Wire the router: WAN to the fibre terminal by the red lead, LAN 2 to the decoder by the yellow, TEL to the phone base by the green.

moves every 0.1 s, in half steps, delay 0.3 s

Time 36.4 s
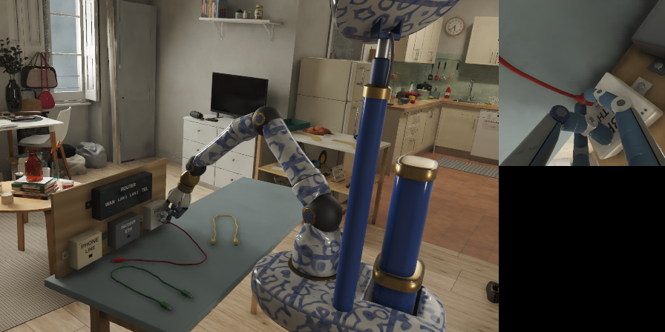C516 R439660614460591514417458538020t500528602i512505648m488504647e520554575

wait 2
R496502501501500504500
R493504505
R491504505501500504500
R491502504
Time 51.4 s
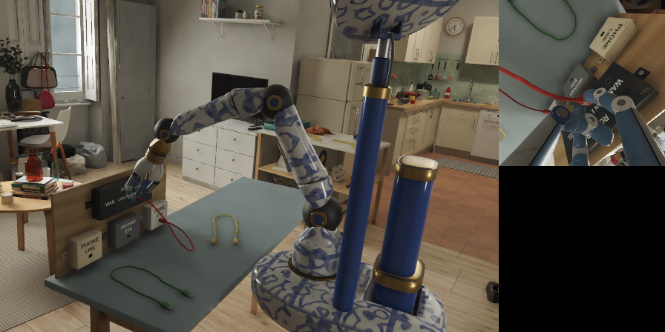C516 R424618559460590516416457534020t500528602i511505646m487503647e523534539

R470550477514498520500
R464550479516498524500
R463536488511500517500
R465518498506500510500
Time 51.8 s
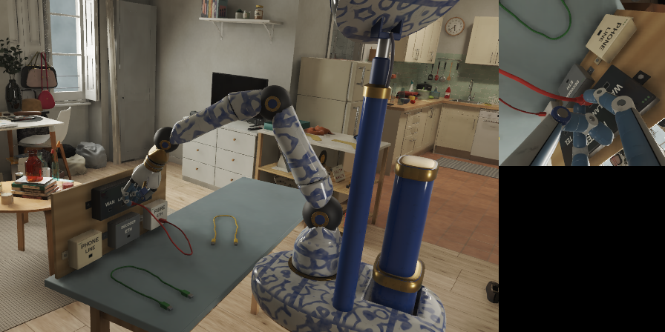C516 R420623558454586521420450532020t500528602i511505646m487503647e522534537

R481506505
R493500503
hold
hold
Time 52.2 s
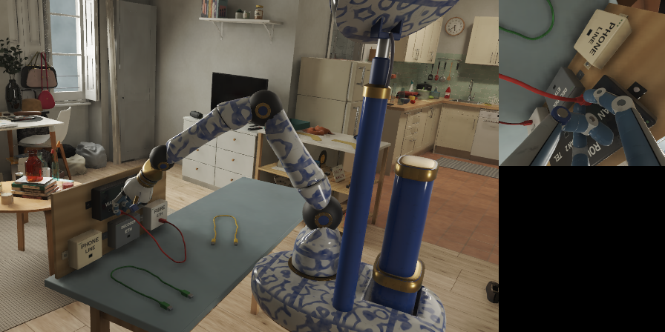C516 R413630556446580526425440528020t500528602i511505646m487503647e515537530

hold
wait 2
R500500500504500500500
R497500499508500499500
R494500500
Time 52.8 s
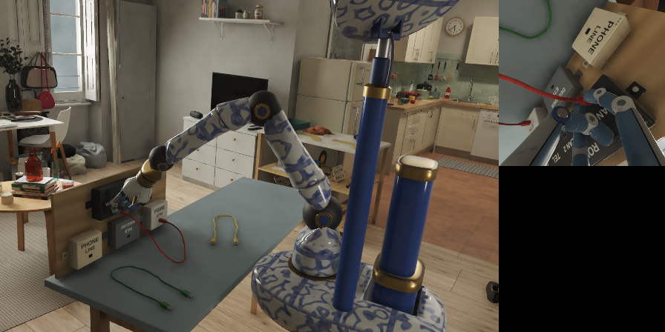C516 R412630556445579527425439528020t500528602i511505646m487503647e515538530

R491500504
R491500505
R491500504
hold
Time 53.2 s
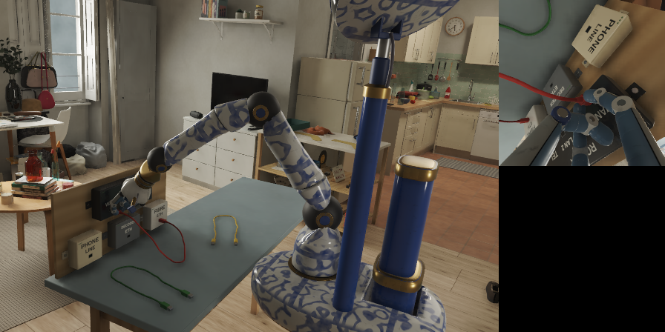C516 R412630556446579529425439525020t500528602i511505646m487503647e514538528

hold
hold
R495500504
R491500505
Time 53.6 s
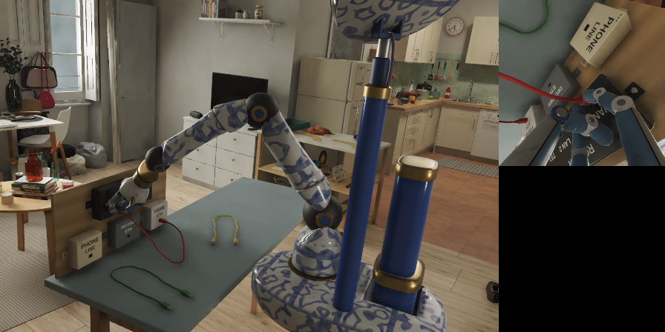C516 R410630557446579529425439525019t500528602i511504646m487502646e513539529

R490500506
R490500506
R493500505
hold
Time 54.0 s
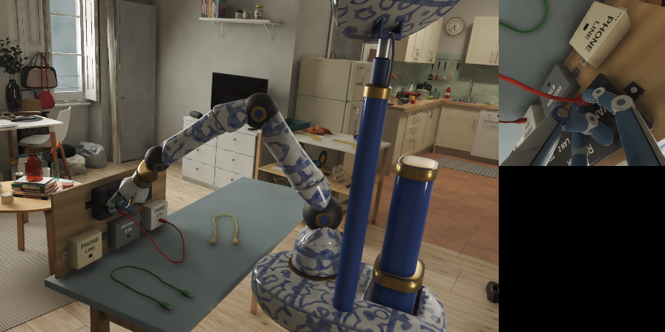C516 R409630558446579529425439525019t500528602i511503645m487501646e512540529

hold
Ri508505499m492505499
hold
hold
R498500501i509506499m491506500
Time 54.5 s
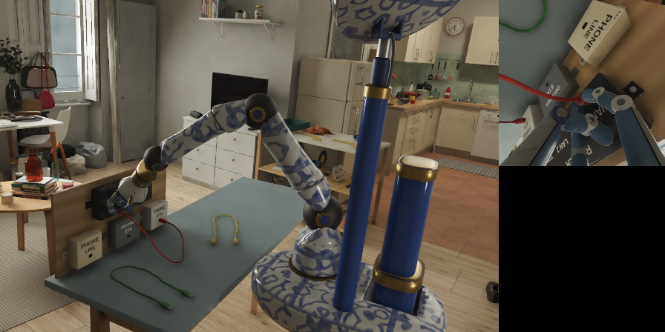C516 R409629558446579529425439525019t500528602i511502645m487500646e512540530

Rt500500498i505505501m497506501
Ri502504503m500505502
Ri499502503m503503502
hold
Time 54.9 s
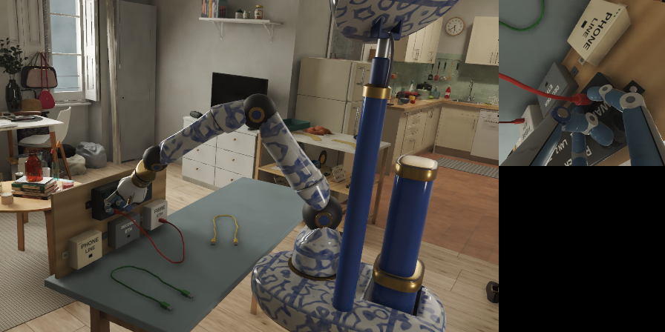C516 R408630558446579529425439525031t500528602i519507644m479506645e512540530

hold
Rt500500501i499500500
Rt500500502
hold
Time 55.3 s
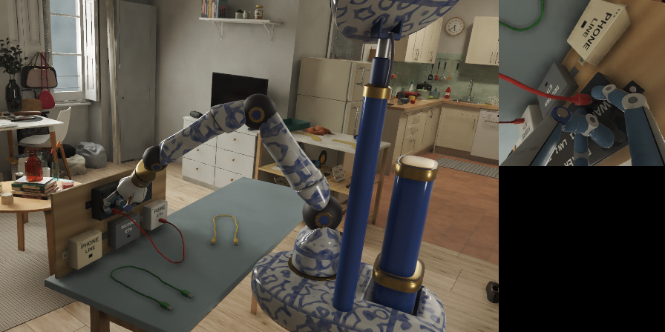C516 R408630558446579529425439525034t500528600i521512646m480511647e512540530

R502500499m500501500
R509502496492504495500
R519504493485508489500
R522504491482508488500
R520502490483508489500
R512500493489506494500
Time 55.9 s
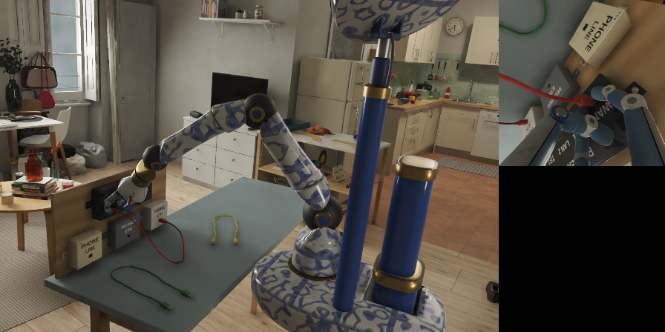C516 R410630558448581527424442529034t500528602i520512646m480511647e512540531

hold
hold
hold
R501500502i492496501m508495501
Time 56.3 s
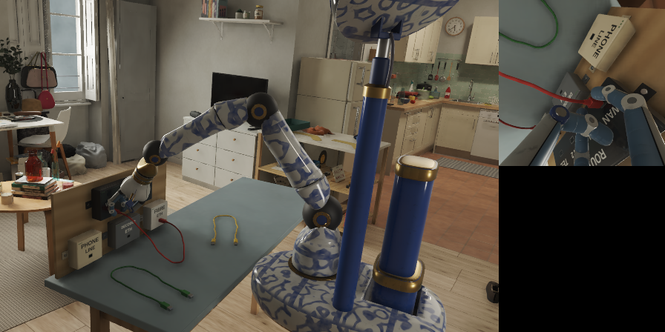C516 R413631556454586522423449538034t500528602i520512646m480512647e513540535

hold
R500500500i492495501m508495501
Ri491495499m509495499
hold
Rm506497498
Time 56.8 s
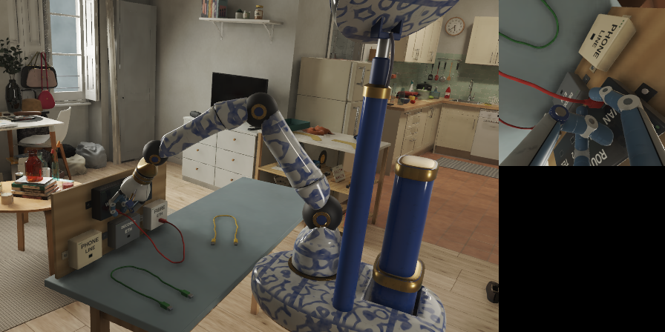C516 R413631556455586522422450538027t500528602i516509648m484509648e513540535

Ri494497498m508496496
Ri491495496m511495494
Rt500500499i489494495m514494492
Ri487494493m516494490
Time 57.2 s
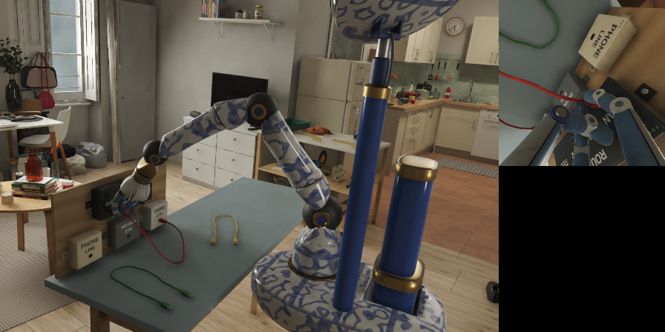C516 R413631556455586522423450538018t500528602i510506648m490505648e513540535

Ri485494492m518494490
Ri483495490m519495489
hold
R496496501
R489494504
R485494506t500500501i497502499m503501499
R483498506i495506500m504505500
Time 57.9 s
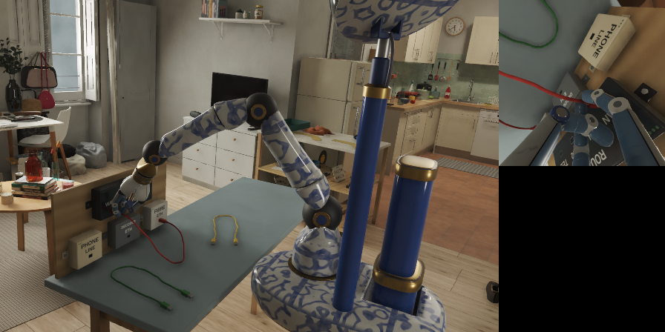C516 R413631556454586522423449538016t500528601i509504647m491504647e513540535

R481500507t500500499i493511500m506511501
R478500510500500500500i491512500m508512501
R475498514
R472500515i490511499m509512500
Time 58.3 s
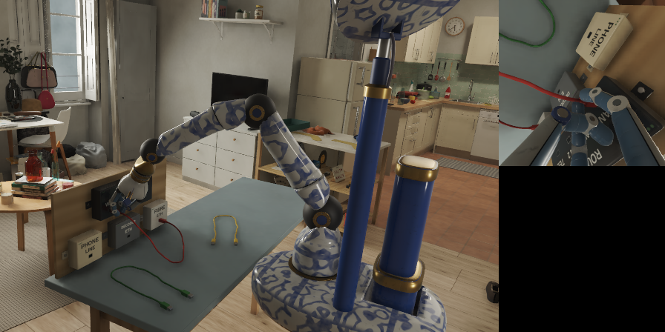C516 R411630557455587522422450538016t500528602i510500646m490499646e511541536

R473502515
R480502510
R495502504
R507504497
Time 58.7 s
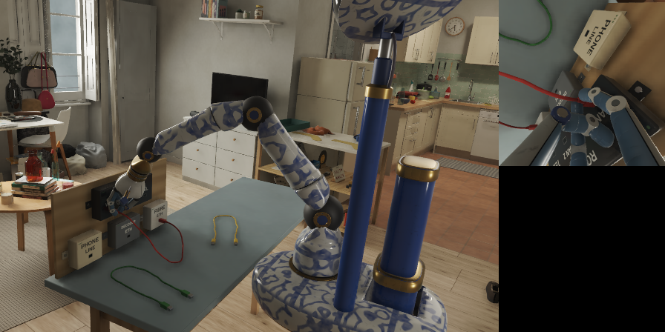C516 R409630558456587522422451538016t500528601i509498646m490497647e509543537

R515504494
R515504494
R509502496
Rt500500499i495494495m504495495
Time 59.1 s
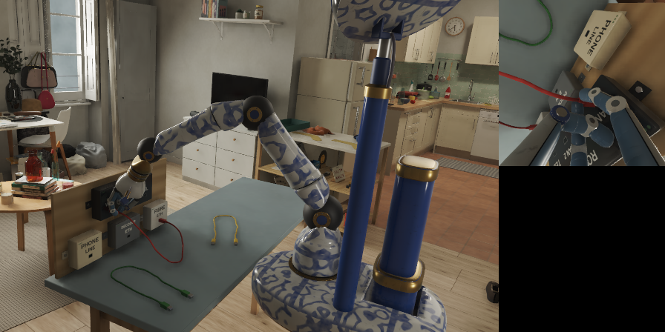C516 R409630557456587522422451538016t500528600i509499647m490498647e510542536

Ri495490494m504492495
Ri495489494m504490495
Rt500500501i508503499m493503499
Ri506508499m493507499
